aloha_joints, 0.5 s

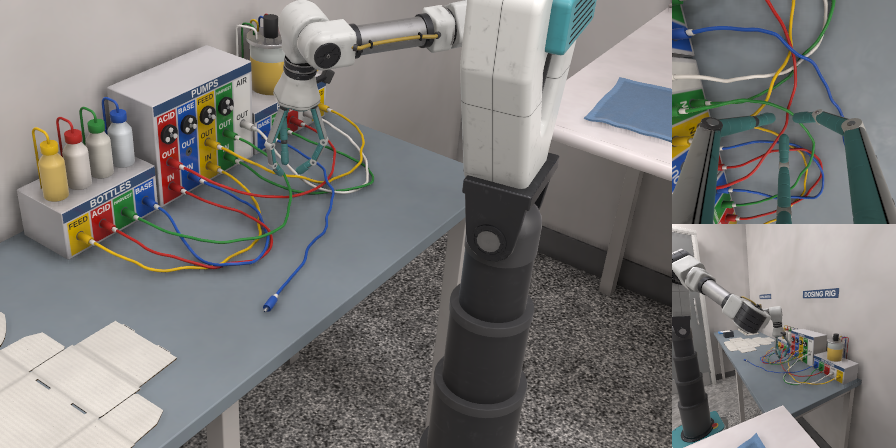R joints 32 53 -54 115 49 -86 -85, 503 -287 874, 12 -2 -99, -72 69 -10, 29, tips 0 -21 199, 18 10 199, -18 10 200. Torso joints 493. Base. Camera -275 1092 1795, 37 -75 -55, -89 -46 3
[0.563, 0.926, -0.951, 1.999, 0.860, -1.506, -1.488, 0.16, 0.000, -0.021, 0.199, 0.018, 0.010, 0.199, -0.018, 0.010, 0.200, 0.493, 0.000, 0.000, 0.000]

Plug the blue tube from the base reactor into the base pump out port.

[0.583, 0.849, -1.100, 2.094, 0.822, -1.562, -1.723, 0.17, 0.000, -0.021, 0.199, 0.019, 0.011, 0.199, -0.018, 0.010, 0.199, 0.493, 0.000, 0.000, 0.000]
